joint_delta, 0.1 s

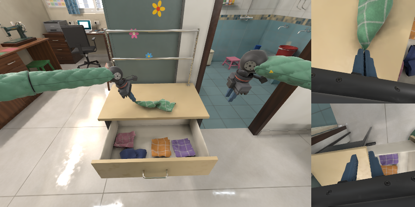R joints 95 71 -91 121 -95 85 -42, 679 -386 970, 18 1 -98, -98 -3 -18, 25. L joints 89 47 -99 102 96 -58 -36, 807 144 857, 11 -38 -92, -99 -4 -10, 2. Torso joints 595. Base. Head 0 39. Camera 147 -2 1365, 77 0 -64, 0 -100 0

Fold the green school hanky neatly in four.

R494450503468505506517503 L500500500501499500501503 B500500500
